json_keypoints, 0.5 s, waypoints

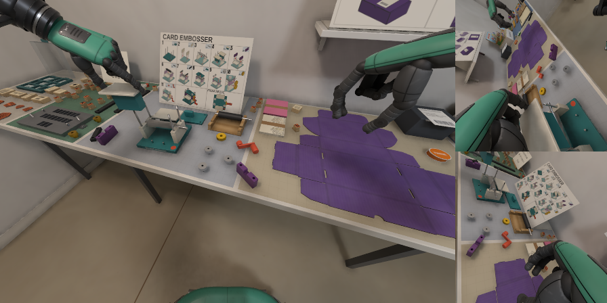R 430 -228 233, 0 0 -100, 87 49 0, 36, tips 15 21 124, 24 72 125, 6 72 125, -10 41 66, -21 39 60. L 594 276 217, 34 -5 -94, 12 99 -1, 63, tips 15 6 124, 15 -99 125, 6 -45 63, -10 -43 56, -22 -42 51. Base. Head 0 32. Camera 199 0 387, 69 0 -72, 0 -100 0
{"right": {"points": [429.5, -228.0, 352.5, 404.8, -241.5, 232.5, 454.2, -214.1, 232.5], "thumb": [15.3, 21.0, 124.2], "index": [23.9, 72.4, 125.1], "middle": [5.9, 72.4, 125.3], "ring": [-9.8, 40.6, 65.8], "little": [-21.0, 39.1, 59.9]}, "left": {"points": [553.7, 281.3, 329.5, 598.9, 316.7, 216.3, 588.9, 234.6, 216.9], "thumb": [14.8, 5.8, 124.1], "index": [14.7, -99.1, 125.3], "middle": [6.4, -44.8, 63.0], "ring": [-10.1, -43.3, 55.8], "little": [-22.0, -41.5, 50.7]}, "base": [0.0, 0.0, 0.000], "head": [-0.001, 0.553]}

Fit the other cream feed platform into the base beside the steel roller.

{"right": {"points": [429.5, -228.6, 353.3, 404.6, -242.3, 233.4, 453.9, -215.0, 233.3], "thumb": [15.4, 21.0, 124.2], "index": [23.8, 72.7, 126.0], "middle": [5.9, 72.4, 125.2], "ring": [-9.9, 40.1, 65.0], "little": [-20.7, 39.2, 60.1]}, "left": {"points": [548.2, 254.7, 230.8, 594.8, 278.2, 117.5, 580.8, 211.9, 118.3], "thumb": [15.7, -25.2, 125.1], "index": [15.9, -69.1, 127.3], "middle": [6.4, -44.8, 62.9], "ring": [-10.3, -43.5, 55.7], "little": [-21.2, -40.7, 51.4]}, "base": [0.2, 0.3, 0.000], "head": [0.001, 0.553]}
